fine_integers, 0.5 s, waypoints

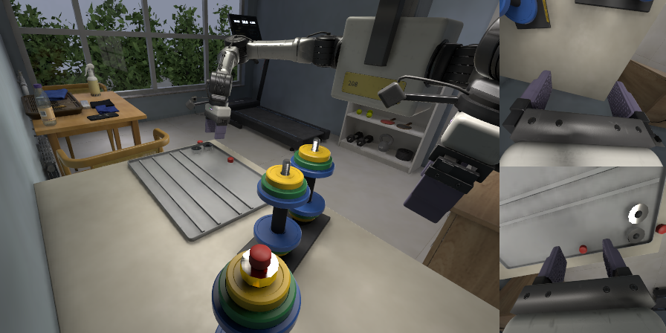R 491 -345 136, 14 -1 -99, -8 -100 0, 61. L 606 348 308, 2 -17 -98, -99 -14 0, 94. Base. Camera 977 397 479, -59 -65 -48, -76 65 6
49062,-34479,13590,31255,-1222,2236,6127,60630,34789,30778,22819,-19757,1941,9400,0,0,0

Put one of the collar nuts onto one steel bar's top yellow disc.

49852,-47609,5040,31417,-291,42,6127,60623,34797,30799,22823,-19758,1937,9400,14,0,-1
